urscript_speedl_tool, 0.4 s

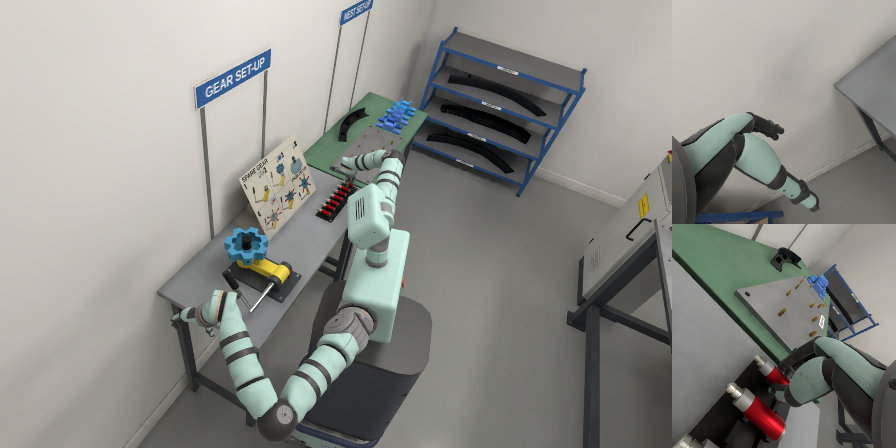R 262 1275 1603, 1 100 0, 44 0 90, 13, tips 13 28 104, 17 53 105, 3 53 105. L -232 1056 608, 0 100 0, 97 0 -25, 81, tips 13 10 103, 18 -89 104, 3 -89 105. Base. Camera 1301, 11 69 71, 99 -15 0

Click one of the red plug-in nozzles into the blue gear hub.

speedl(in_tool([0.006, -0.019, -0.083, 0.00, 0.00, -0.07]), a=5) # right
rq_move(255) # right
set_thumb([-0.003, -0.015, 0.009]) # right
set_index([0.000, 0.009, 0.004]) # right
set_middle([0.000, 0.000, 0.000]) # right
speedl(in_tool([0.000, 0.000, 0.000, 0.00, 0.00, 0.00]), a=5) # left
rq_move(0) # left
set_thumb([0.000, 0.000, 0.000]) # left
set_index([0.000, 0.000, 0.000]) # left
set_middle([0.000, 0.000, 0.000]) # left
set_base([0.000, 0.000, 0.000])
